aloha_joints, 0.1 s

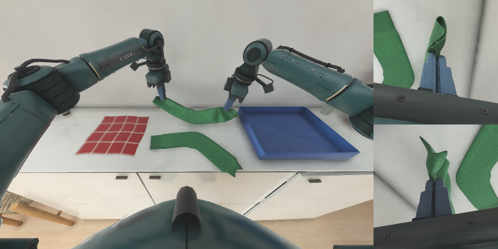R joints 88 39 -75 90 89 -92 156, 531 -163 146, 13 17 -98, -96 28 -8, 2. L joints 95 16 -83 58 -92 96 -65, 600 106 155, 7 -3 -100, 96 -28 8, 3. Torso joints 342. Base. Head 0 43. Camera 112 0 440, 73 0 -68, 0 -100 0
[1.662, 0.277, -1.449, 1.006, -1.604, 1.669, -1.126, 0.03, 1.541, 0.683, -1.315, 1.566, 1.554, -1.597, 2.729, 0.02, 0.342, 0.000, 0.000, 0.000, 0.000, 0.750]

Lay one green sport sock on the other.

[1.695, 0.273, -1.427, 1.065, -1.612, 1.643, -1.115, 0.02, 1.578, 0.758, -1.294, 1.707, 1.525, -1.620, 2.836, 0.00, 0.342, 0.000, 0.000, 0.000, -0.001, 0.750]
